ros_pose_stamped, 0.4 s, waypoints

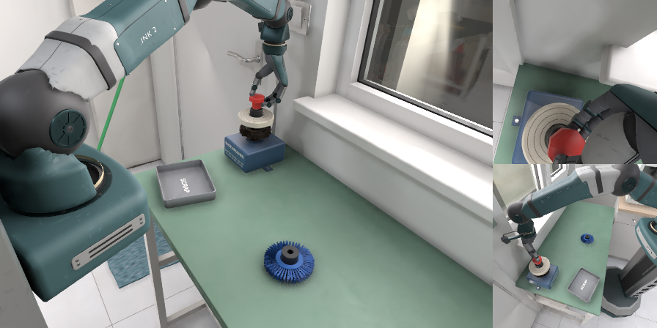R 703 105 212, -38 47 -80, 49 -63 -60, 26, tips 16 29 123, 21 70 126, 4 69 125. Camera -122 -455 625, 68 49 -55, 60 -80 3
pose: {position: {x: 0.7034, y: 0.1054, z: 0.2118}, orientation: {x: -0.895, y: -0.312, z: 0.106, w: 0.300}}
gripper: {position: 0.0262}
thumb: {thumb_x: 0.0160, thumb_y: 0.0285, thumb_z: 0.1235}
index: {index_x: 0.0212, index_y: 0.0700, index_z: 0.1257}
middle: {middle_x: 0.0035, middle_y: 0.0694, middle_z: 0.1255}

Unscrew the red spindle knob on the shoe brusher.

pose: {position: {x: 0.7006, y: 0.1100, z: 0.2118}, orientation: {x: -0.646, y: -0.694, z: 0.231, w: 0.216}}
gripper: {position: 0.0112}
thumb: {thumb_x: 0.0145, thumb_y: 0.0331, thumb_z: 0.1222}
index: {index_x: 0.0204, index_y: 0.0584, index_z: 0.1226}
middle: {middle_x: 0.0038, middle_y: 0.0635, middle_z: 0.1235}
